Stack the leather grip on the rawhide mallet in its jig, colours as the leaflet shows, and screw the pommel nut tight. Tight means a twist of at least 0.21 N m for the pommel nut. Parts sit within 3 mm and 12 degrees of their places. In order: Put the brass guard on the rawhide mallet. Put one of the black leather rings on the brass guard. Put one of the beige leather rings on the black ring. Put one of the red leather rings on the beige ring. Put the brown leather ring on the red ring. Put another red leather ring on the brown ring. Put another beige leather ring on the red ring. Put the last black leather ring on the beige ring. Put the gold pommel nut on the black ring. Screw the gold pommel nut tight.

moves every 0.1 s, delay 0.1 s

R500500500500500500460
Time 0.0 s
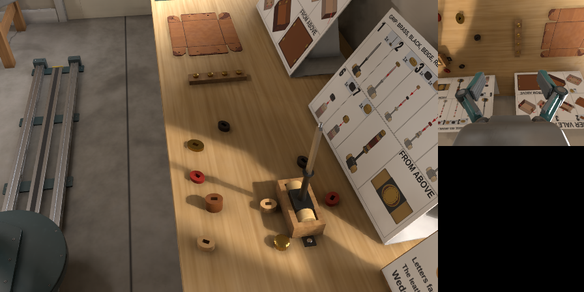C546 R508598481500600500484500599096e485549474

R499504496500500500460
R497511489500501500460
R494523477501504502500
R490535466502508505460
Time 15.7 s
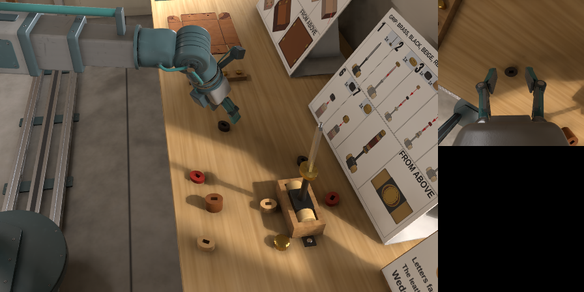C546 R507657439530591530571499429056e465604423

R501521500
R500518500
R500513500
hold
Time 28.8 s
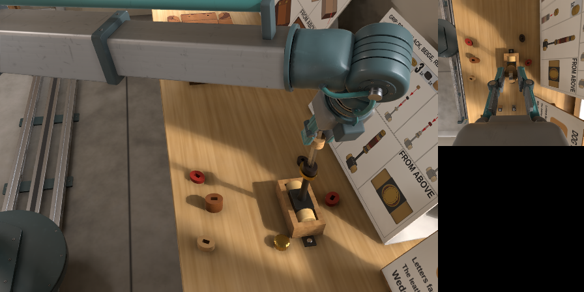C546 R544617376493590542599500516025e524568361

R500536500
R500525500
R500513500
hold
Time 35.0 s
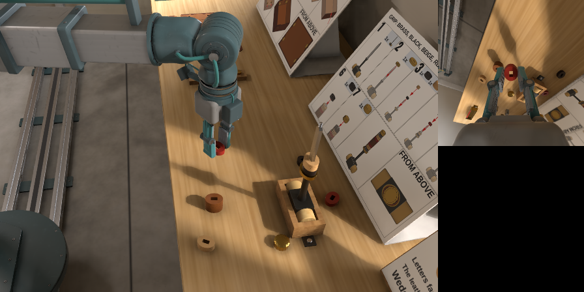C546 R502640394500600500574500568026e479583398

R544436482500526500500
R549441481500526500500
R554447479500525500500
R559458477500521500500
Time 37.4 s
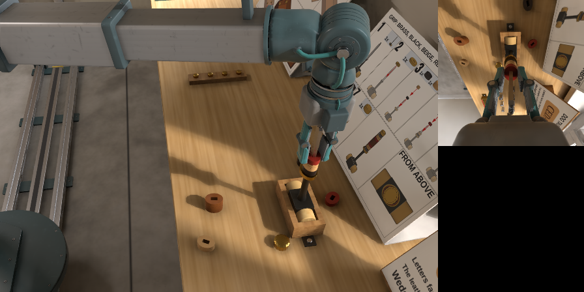C546 R544626377500600500599500517026e520573382

hold
R500501500500500500518
hold
hold
hold
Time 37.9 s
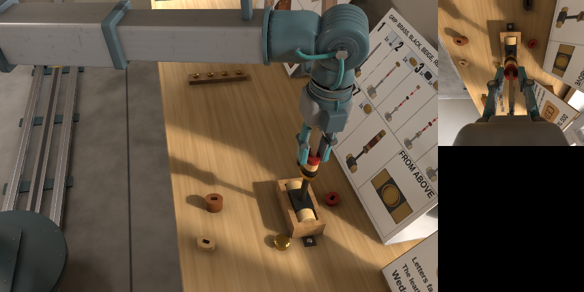C546 R544627377500600500599500517030e519573383

hold
R500499500
R499499506
R496499518
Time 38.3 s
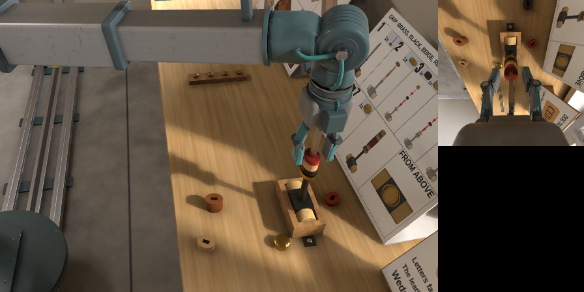C546 R544627377500600500599500517044e519574383

R488501532
R477506543500499500500
R467513540500491500500
R460520528500478500500
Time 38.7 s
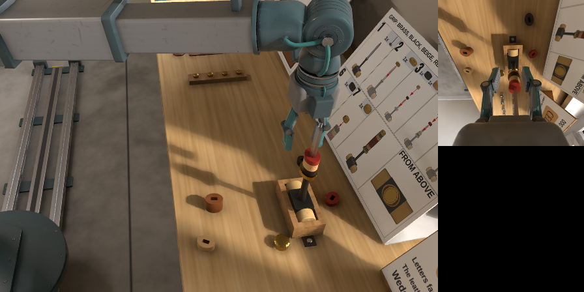C546 R541627386500600500599500517044e516574391

R459524513500465500500
R461526501500457500500
R463526493500454501500
R466526488500453501500
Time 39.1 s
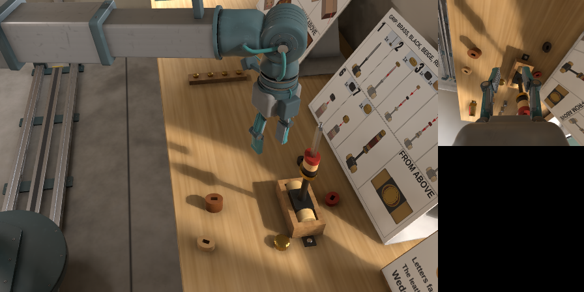C546 R525636393501600500583500555044e502581397

R467525484500452500500
R468525482500452500500
R468525480500453500500
R466527478500454500500
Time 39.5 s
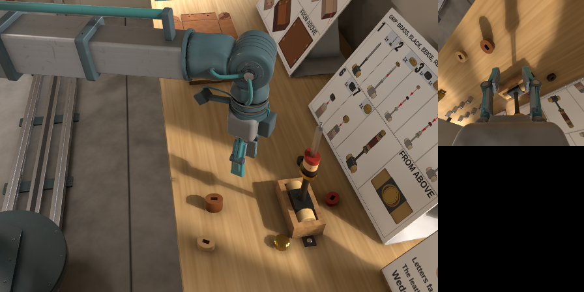C546 R514645388500600500540500592044e491589393

R467527478500462501500
R470524481500476500500
R479517486499488500500
R488509492
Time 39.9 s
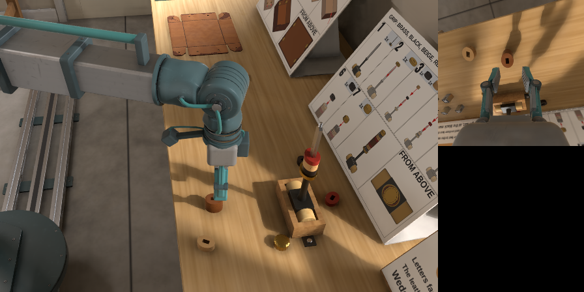C546 R503654381500600500501500600044e480597387

hold
R499501499
hold
hold
R500507500
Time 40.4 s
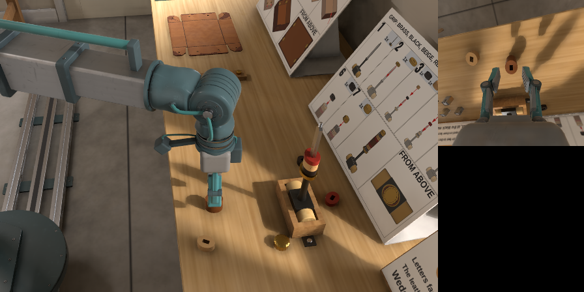C546 R501655379500600500498500600044e477599386

R500513500
R500520500
R500521500
R501518500
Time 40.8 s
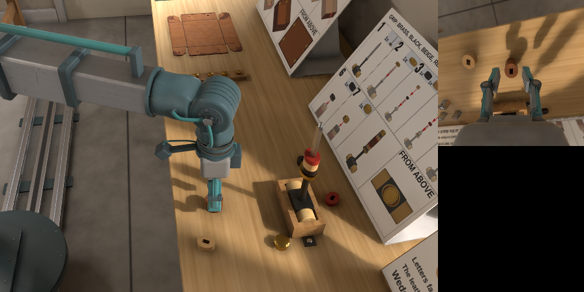C546 R501660379500600500498500600044e477602386

R501513500
R500507500
hold
hold
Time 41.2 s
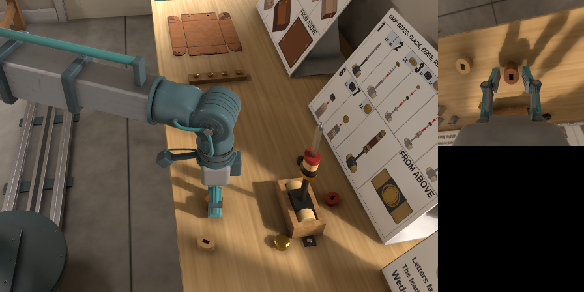C546 R501664379500600500498500600044e477606386

R500500500
hold
R500500500500501500478
hold
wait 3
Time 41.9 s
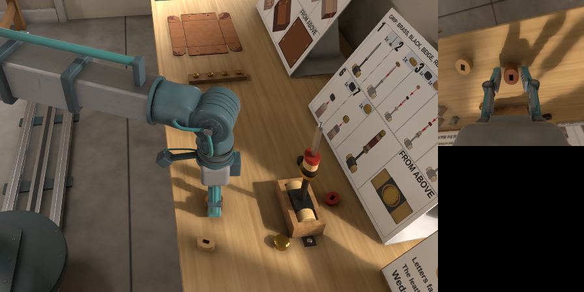C546 R501664379500600500499500600035e477606386

hold
R500498500500499500500
R501489500500498500493
R502476500500495500504
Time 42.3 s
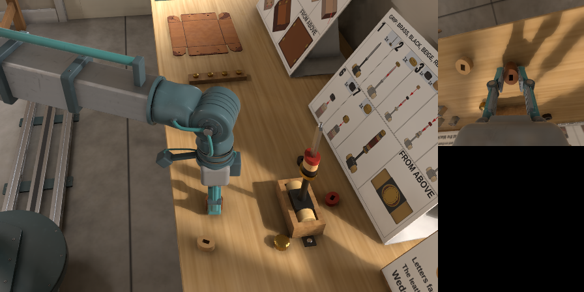C546 R501664379500600500499500600027e477606386

R507460500500484500500
R511448500500473500500
R516444500500463500500
R519444499500458501500
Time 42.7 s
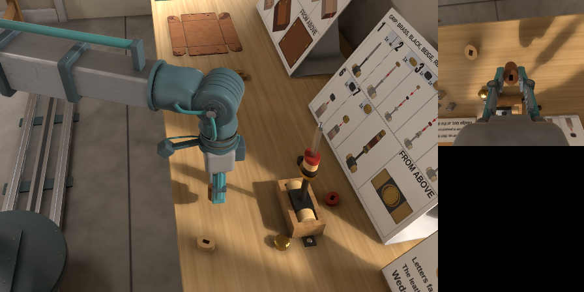C546 R503653379500600500483501599027e478596386

R520447499500455501500
R521447499500454500500
R521448499501454500500
R522448499501455500500
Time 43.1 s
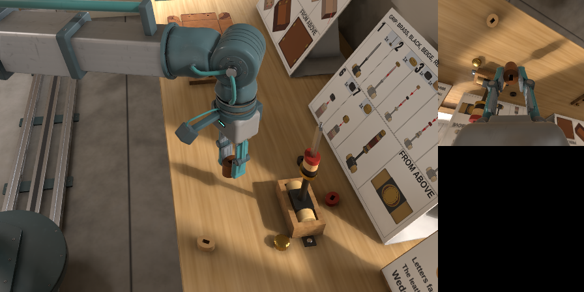C546 R509634379500600500437500577027e485580386

R524450499500455500500
R527451499500455500500
R532453499500455500500
R539455499500456500500
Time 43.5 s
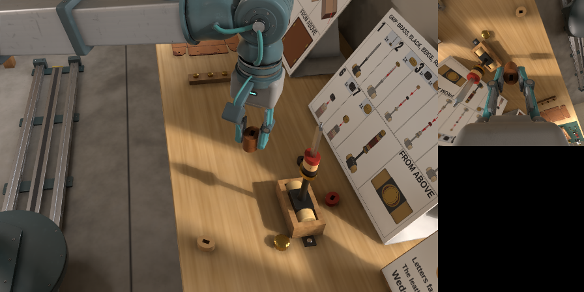C546 R517616378500600500406500533027e494564384

R550462498500464500500
R557471498500475500500
R553484498500486500500
R541494498
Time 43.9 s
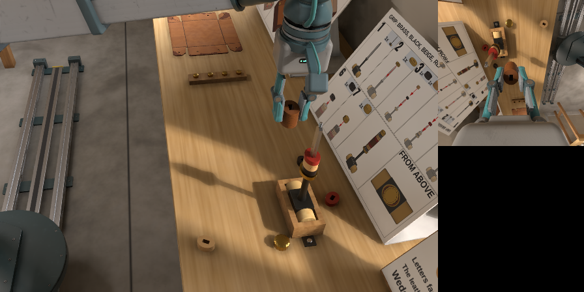C546 R530603378500600500400500492027e510552383

R523499499
hold
hold
hold
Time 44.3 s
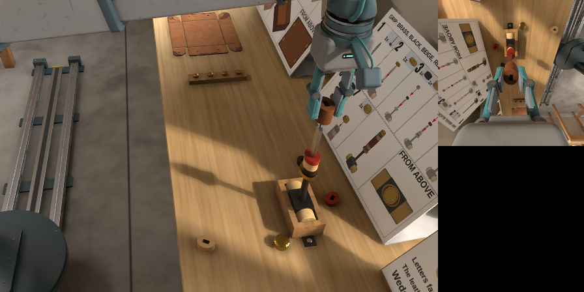C546 R544600377500600500401500484027e521550382

R500505500
R500509500500501500500
R500513500
R499514500
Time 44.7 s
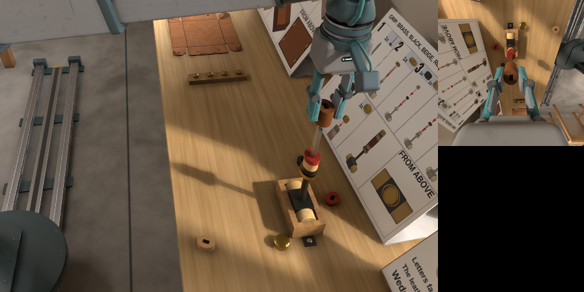C546 R544602377500600500401500484027e520551382

R499518500
R500522500
R500531500
R500538500
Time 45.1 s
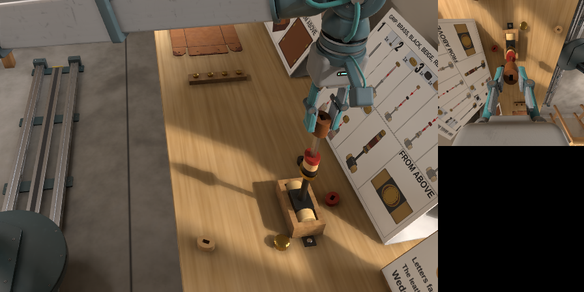C546 R544608377500600500401500485027e520556382

R500539500
R500532500
R500519500
R500508500
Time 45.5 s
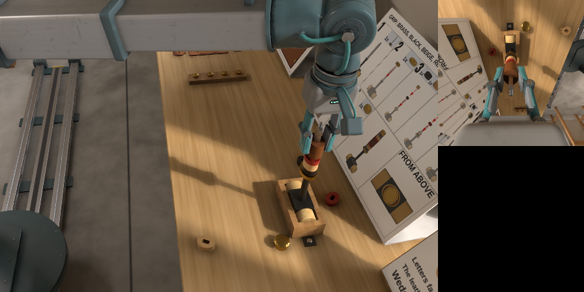C546 R544621377500600500401500485027e520568382

R500502500
hold
hold
R500501500500500500516
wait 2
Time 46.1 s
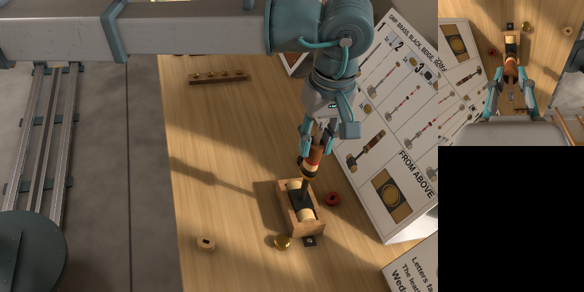C546 R544622377500600500401500485027e520569382

R500500500
hold
hold
R499500506
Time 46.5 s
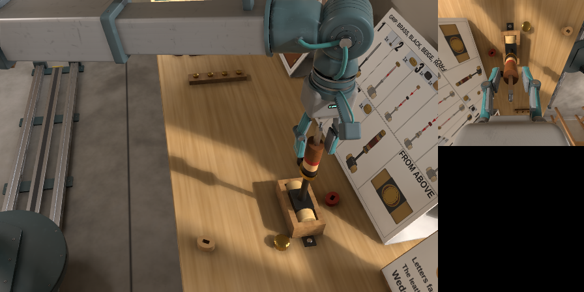C546 R544622377500600500401500485043e520570382

R498501517
R500505529498503501500
R505511537496509503500
R515519531491518505500
